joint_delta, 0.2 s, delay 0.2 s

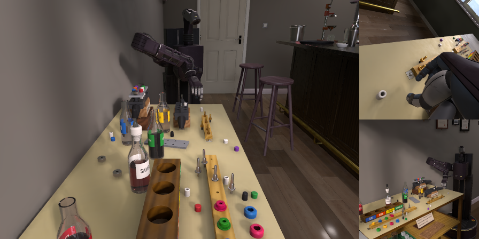R joints 119 39 -124 133 54 -61 99, 444 -72 885, 2 3 -100, 99 15 2, 16, tips 13 19 104, 13 59 105, 5 36 62, -9 33 55, -18 33 50. Torso joints 551. Base. Camera 1650 -515 1245, -90 25 -35, 27 96 -1

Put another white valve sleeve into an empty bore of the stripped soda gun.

R446463478513418548465499t500500500m500500500r500500500l501500500 B500500500
